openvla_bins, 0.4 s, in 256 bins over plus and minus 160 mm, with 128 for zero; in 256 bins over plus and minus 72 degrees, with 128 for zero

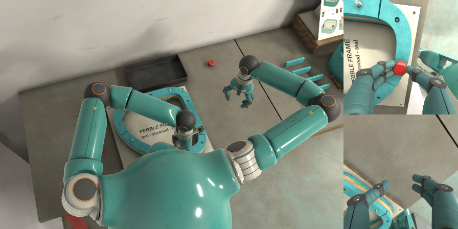R 270 -59 1430, -3 51 86, 92 35 -17, 48, tips 0 -33 145, 12 32 147, -12 32 146. L 39 141 1347, -3 51 86, 38 80 -46, 22, tips 0 20 145, 12 -19 146, -12 -19 147. Base. Camera 1325, 4 -51 -86

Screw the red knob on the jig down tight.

128 128 128 128 128 128 97 128 128 128 128 128 128 128 128 128 127 128 128 125 174 204 14 128 128 128 128 128 128 128 128 128 128 128 128
